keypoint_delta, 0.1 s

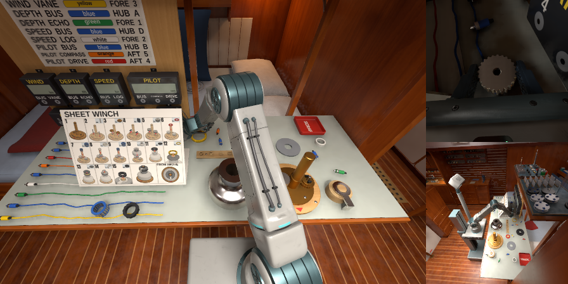R -208 617 604, -77 61 17, 21 0 98, 55. Base. Head -1 47. Camera 647, 0 73 68, 100 0 0

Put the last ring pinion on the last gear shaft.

R520481495502500510498500490 B500500500
